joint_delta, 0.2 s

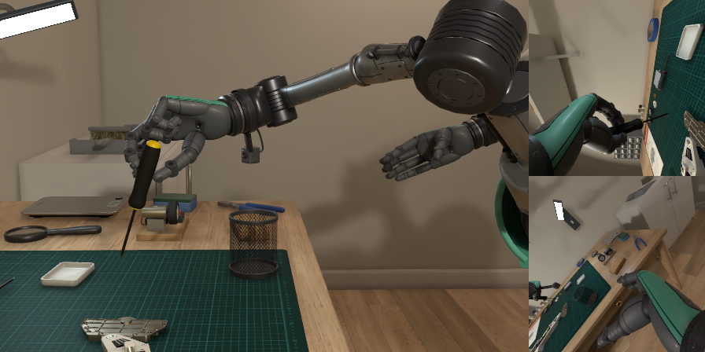R joints 81 37 -37 144 -127 75 -57, 467 51 912, 0 95 -32, 97 -8 -23, 96, tips 15 -12 123, 21 106 124, 4 106 125, -13 107 122, -28 104 102. L joints 21 132 3 105 53 -83 48, 555 583 949, -26 81 -52, -83 -46 -31, 16, tips 16 -29 125, 24 -59 126, 7 -62 126, -10 -42 60, -22 -40 54. Torso joints 28. Camera -75 1028 1080, 67 -72 -18, -73 -69 0

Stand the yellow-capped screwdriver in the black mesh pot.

R499500500500500499500500 L524492570531539483421485t500494498i500501500m500504498r500500500l501500499
